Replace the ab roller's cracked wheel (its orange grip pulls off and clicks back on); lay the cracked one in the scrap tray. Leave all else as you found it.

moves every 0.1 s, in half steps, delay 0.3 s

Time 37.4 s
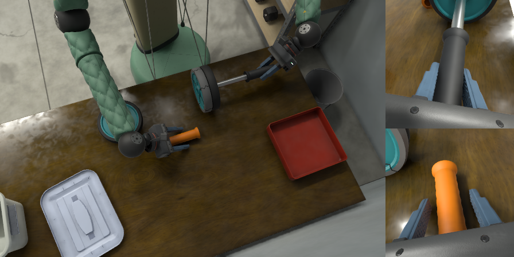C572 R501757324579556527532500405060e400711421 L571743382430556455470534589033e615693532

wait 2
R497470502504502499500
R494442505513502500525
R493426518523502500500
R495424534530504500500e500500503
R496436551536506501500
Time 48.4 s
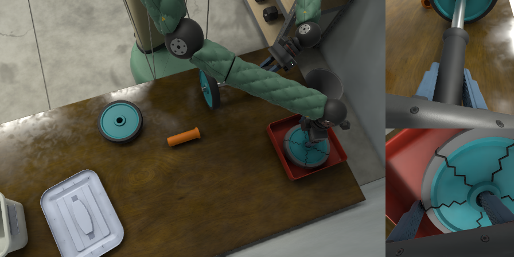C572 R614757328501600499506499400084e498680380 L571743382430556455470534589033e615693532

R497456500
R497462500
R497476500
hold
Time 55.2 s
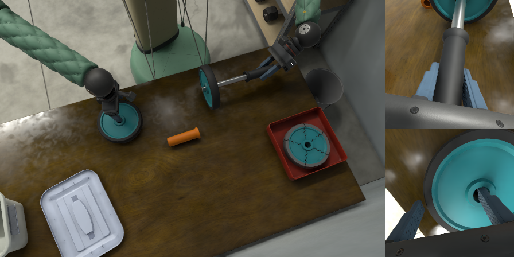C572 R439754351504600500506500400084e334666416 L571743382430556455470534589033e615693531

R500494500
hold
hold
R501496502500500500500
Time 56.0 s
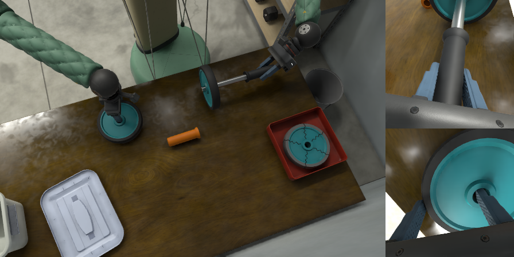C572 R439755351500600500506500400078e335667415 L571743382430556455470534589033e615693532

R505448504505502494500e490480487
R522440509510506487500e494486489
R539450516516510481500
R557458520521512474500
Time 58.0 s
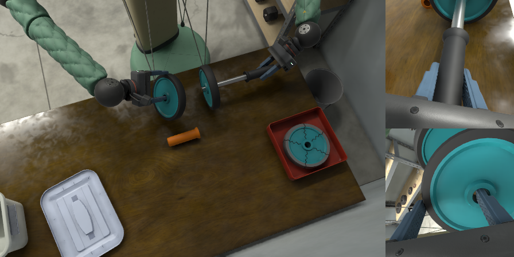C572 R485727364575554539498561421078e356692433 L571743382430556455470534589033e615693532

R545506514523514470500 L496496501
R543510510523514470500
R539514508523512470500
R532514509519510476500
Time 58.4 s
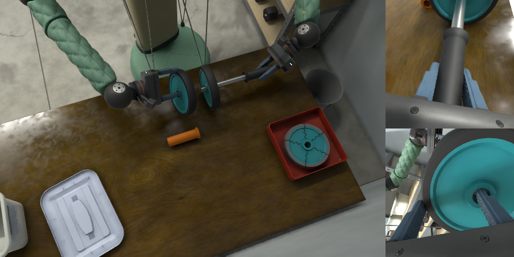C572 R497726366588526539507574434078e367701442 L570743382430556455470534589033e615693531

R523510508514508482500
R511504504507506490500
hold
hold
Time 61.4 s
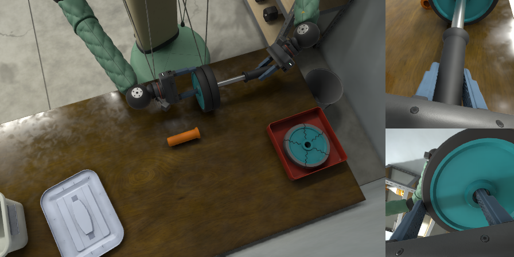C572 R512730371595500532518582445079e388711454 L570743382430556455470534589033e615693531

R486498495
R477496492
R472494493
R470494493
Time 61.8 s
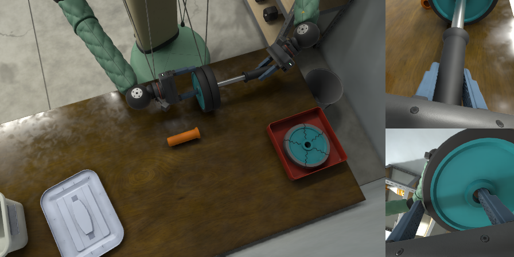C572 R512730370595500533519582445084e388711454 L570743382430556455470534589033e615693531

R476496495
R486498498
hold
hold
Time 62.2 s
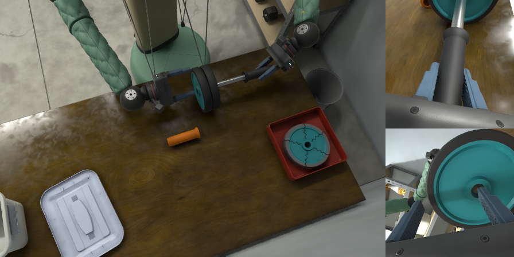C572 R506729368595500532518582445084e384710454 L570743382431557455470534589033e615693531

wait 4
R497500502
hold
R498498501
hold
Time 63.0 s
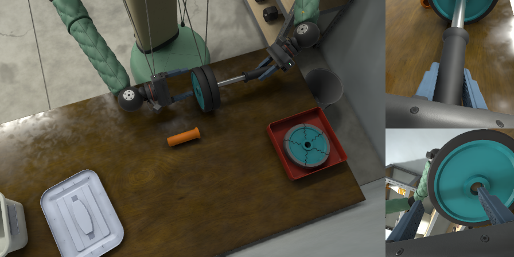C572 R505729368595500532519582445084e384710454 L570743382431557455470534589033e615693531

R497498500499500498481 L498498501
R481498492493498500500 L492498499
R466500481482496503500 L485498496499500498500
R468502464474492505500 L482498496
R481504452468490507500 L481498494500500500500
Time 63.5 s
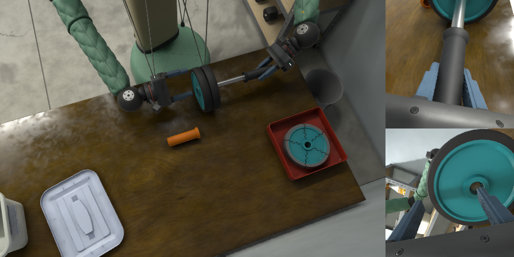C572 R505730368595500533519581445071e384710454 L570743382431557455470534589033e615693531

R490502443463490508500 L478496494
R492502443463490508500 L477496492
R494502445463490508500 L475496494
R495504446463492508500 L474496495498500501500
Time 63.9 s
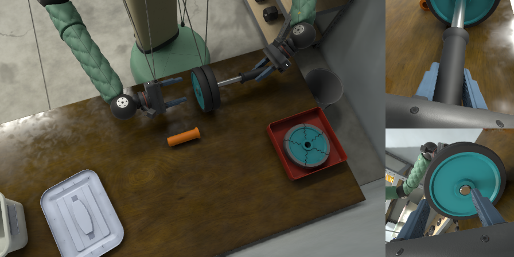C572 R500730360592511537519570431065e380708446 L566743381431556455470534589033e614694530

R496508445463492508500e511496442 L472496496
R497512450463490508500 L474496495
R500514450463490508500 L475496494
R502518449463492508500 L475496494
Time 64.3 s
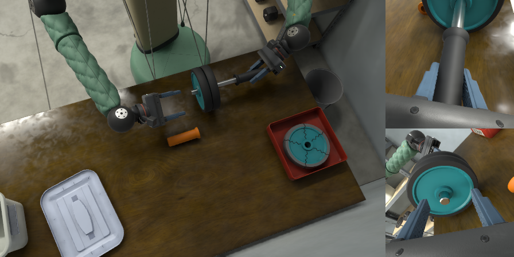C572 R498732348589525538521550416065e379706432 L561743379431556455470534589033e612695528

R506520451463492508500 L474496492
R504520452463490508500 L475496494
R502520453465490506500 L486496498
R505520456465492506500
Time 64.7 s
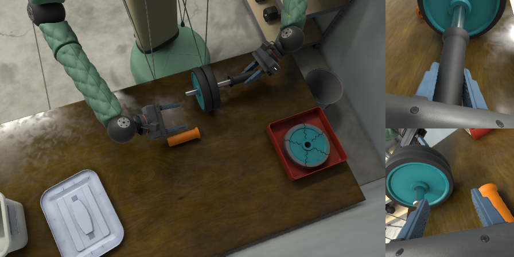C572 R498736337585540535525528408065e380705422 L555743377431556455470534589033e610697526

R505516464470494507500
R504510472479496506500
R501504484490496503500
R500500497496498501500
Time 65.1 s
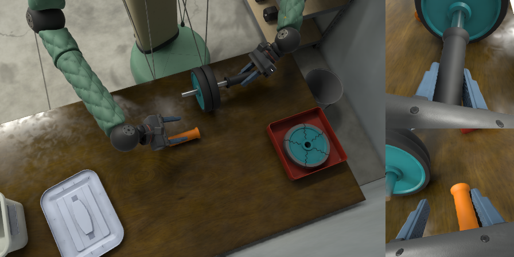C572 R499741327580552529531506405065e382703414 L553743376431556455470534589033e609698525

hold
hold
hold
hold
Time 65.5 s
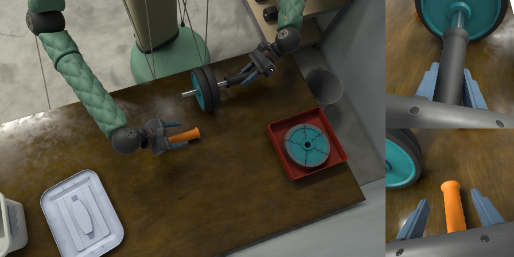C572 R499742323579555527533500406065e383702411 L553743376431556455470534589033e609698525

hold
R502496503 L502496503
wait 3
R501514504500500500489
R502532503
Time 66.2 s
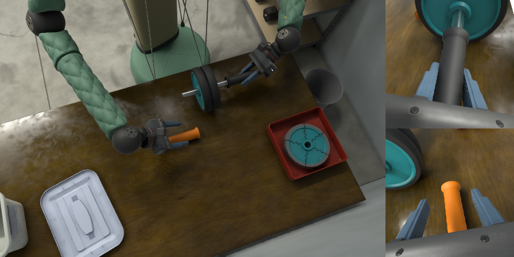C572 R500742324579555527533500406065e383702411 L553743376431556455470534589033e609698525

R505546504498502501500
R505550504
R505546506
R504536505
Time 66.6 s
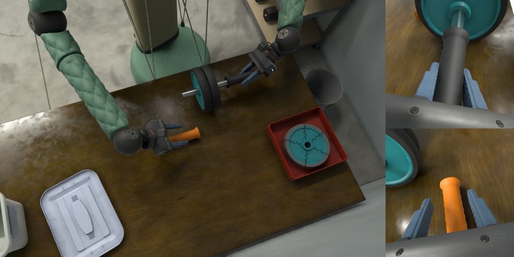C572 R500747324579555527533500406054e384703412 L553743376431556455470534589033e609698525

R502522503
R501510502 L500496503
R500502503
hold
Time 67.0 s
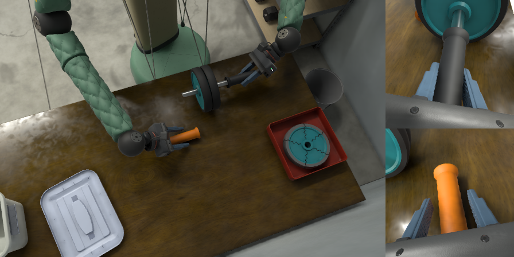C572 R501755324579556526532500405054e387705413 L553743376431556455470534589033e609698525

R500496503500500500460
R500496503500500500460
R501496502500500500460
R501496502500500500460
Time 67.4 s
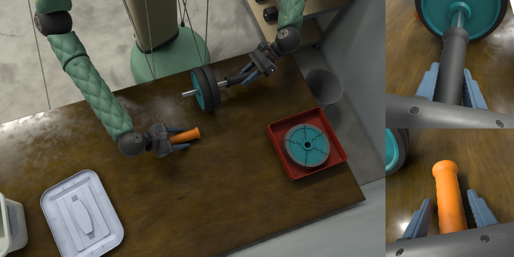C572 R501757324579556526532500405054e388705413 L553743376431556455470534589033e609698525

hold
hold
hold
hold
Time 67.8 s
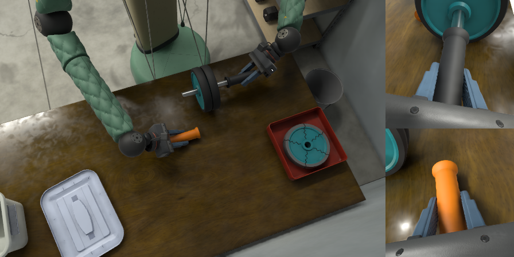C572 R501757324579556527532500405034e388705413 L553743376431556455470534589033e609698525

R497472502
R492446506
R475432524
R459434546500500500500
R442450566498500501500
R437470580
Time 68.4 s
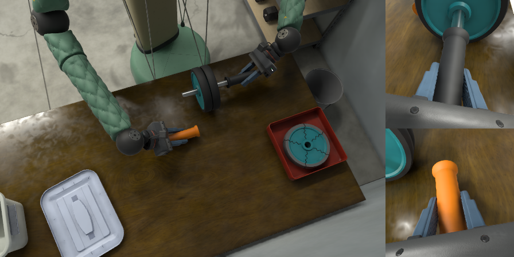C572 R500751325579556526532500405034e385704413 L553743376431556455470534589033e609698525

R440482587501500502500e442486569
R447488590
R469492576
R486496558
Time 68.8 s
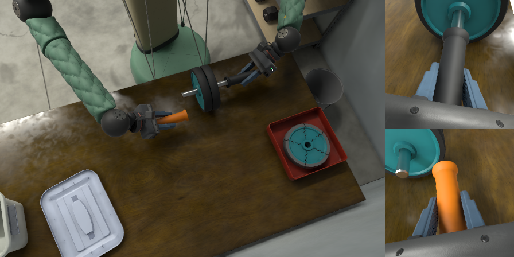C572 R488742339578557526532499405033e371700423 L553743376431556455470535589033e609698525

R496498535
hold
hold
R500496503
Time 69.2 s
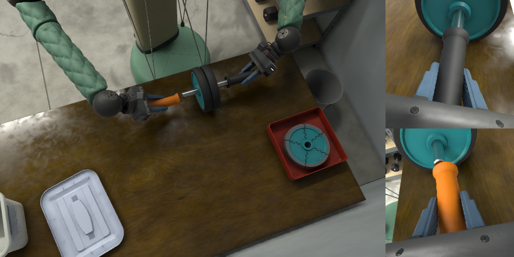C572 R482741353578557526532500405033e362697436 L553743376431556455470534589033e609698525

hold
R504496505498500501500
R513498508
R520498510
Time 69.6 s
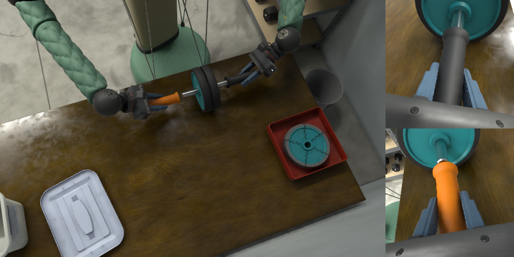C572 R482741353578557526532500405033e361697437 L553743376431556455470534589033e609698525

R523496510
R522496509
R522496509
R521496512
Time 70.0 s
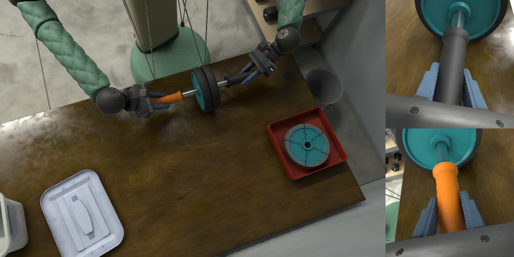C572 R485741354577558526532500405033e362698437 L553743376431556455470534589033e609698525

hold
R514498509
hold
hold
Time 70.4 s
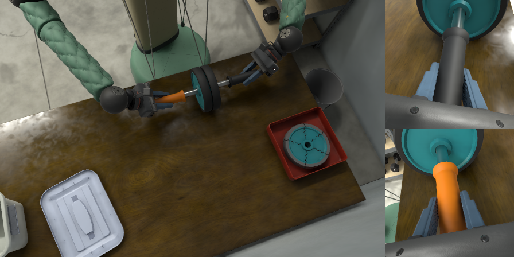C572 R487741355577558526532500405033e363698437 L555743377431556455470534589033e610697526

R497498502
R483498498
R483498498500498497500
R492496499501498494500
R502494503
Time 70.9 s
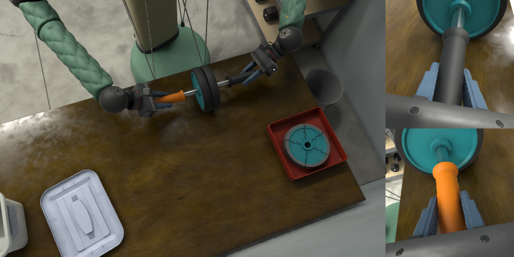C572 R486741355577558526532500405033e363698437 L554743376431556455470534589033e610697526

R512496506
R516496508
R516496508
R517498510
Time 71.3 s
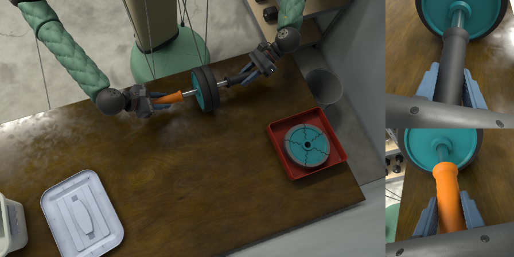C572 R485741355579556527533500405033e363698437 L553743376431556455470534589033e609698525

R516500508
R509500506
hold
hold
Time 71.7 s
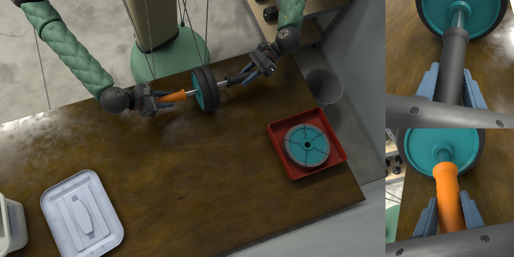C572 R489741356579555527533499405033e364699437 L553743376431556455470535589033e609698525

hold
R516498508 L482496496
R530498513 L463496490e478514481
R539500516 L453496488e473516478
R539500516 L453498488e475514476
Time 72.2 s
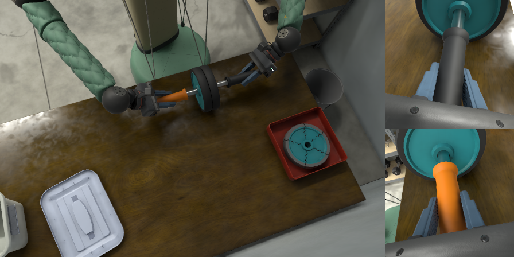C572 R489741356579555527533499405033e365699437 L553743376431556455470534589033e609698525

R534500515 L459498488e479512478
R526500511 L464500489
R520500510 L472498493
R517500510 L476498495
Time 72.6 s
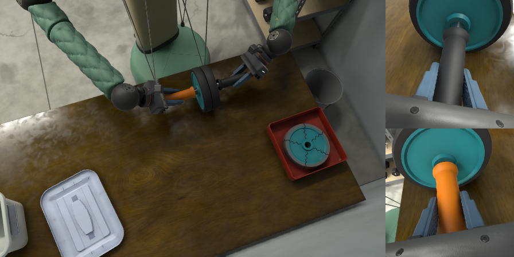C572 R497740359579556527533499405033e368701437 L544743373431557455470535589033e606700522

R521500512 L476498495
R526500515 L470498493
R526500515 L468498494
hold
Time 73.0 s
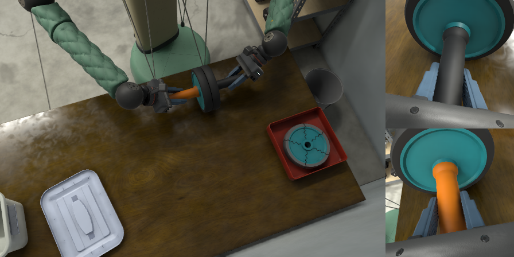C572 R500740359578556526532499405033e370702436 L541743372431557455470535589033e604701520

hold
R520500513 L476498498
R511500512 L484498499
R503500508 L493500500
R498500504 L500498503
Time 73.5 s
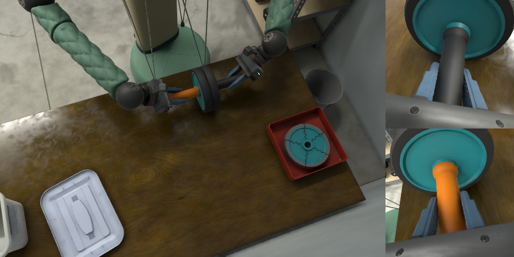C572 R500740359578557526532499405033e370702436 L541743372431557455470534589033e604701520

R497500502
hold
hold
hold
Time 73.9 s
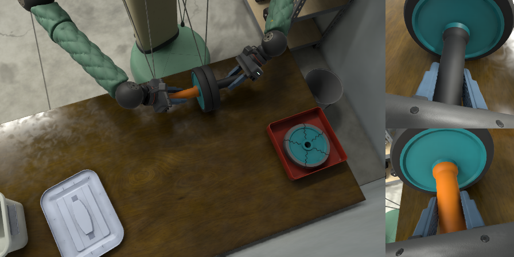C572 R499740359578557526532499405033e370702437 L540743372431557455470535589033e604701520

L502500503
hold
hold
R500500503 L501498502
R502500503502500499532 L500500500500500500532
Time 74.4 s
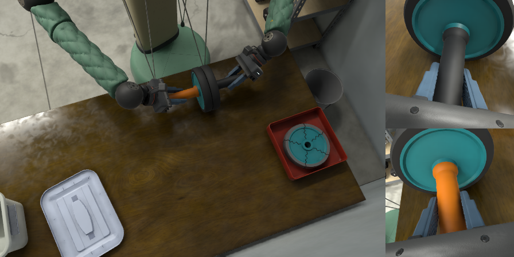C572 R499740359578557526532499405033e370702437 L540743372431556455470534589033e604701520

hold
L500498503
hold
R494490502500500500540 L505488506500500500540
R484472499500500500540 L510472510500500500540
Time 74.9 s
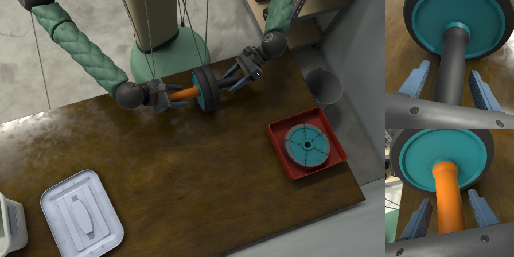C572 R500741359579556526532500405065e370702437 L540743372431556455470534589065e603701519

R475450494499500498523 L522450516500500500523
R467428490e475484486 L531428522
R462416489e471480484 L536416525
R457412490e467476480 L538412527
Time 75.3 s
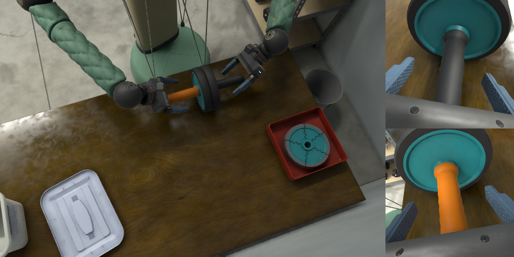C572 R498737359579556526532500405105e369702437 L542740373431556455470534589110e605700520

R460420490e470476480 L535420524
R470436493e478480481 L527436520
R481456494e488488484 L518456514
R492478499e497496490 L509478508
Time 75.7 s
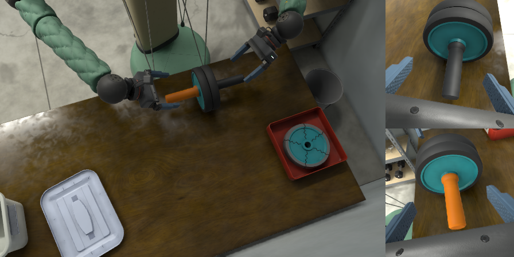C572 R489721356579556526532499405110e361697435 L549723378431557455470534589110e613695525

Re504500492
R500498503
hold
hold
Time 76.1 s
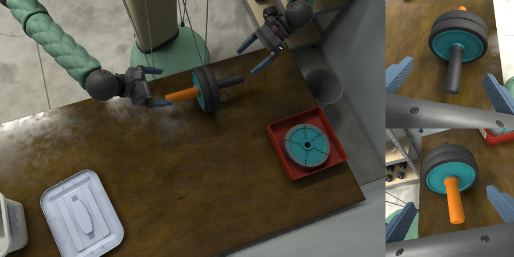C572 R486714355579556526532499405110e357694433 L552716380431557455470534589110e618692527

hold
hold
hold
hold
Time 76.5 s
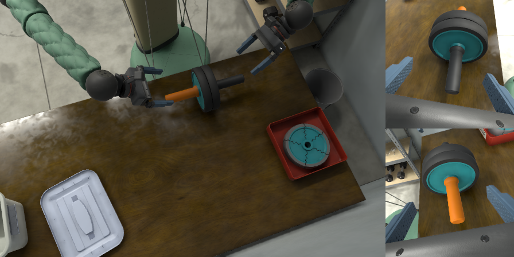C572 R486714355579555526532499405110e357693433 L552716380431556455470534589110e618691527

hold
hold
hold
hold
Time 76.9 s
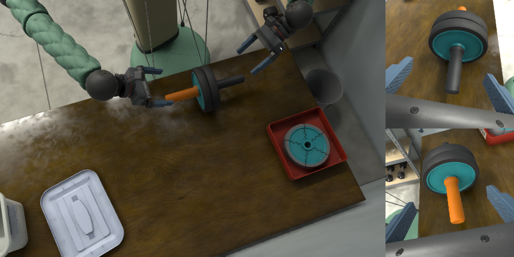C572 R486714355579555526532499405110e357693433 L552716380431556455470534589110e618691527

done
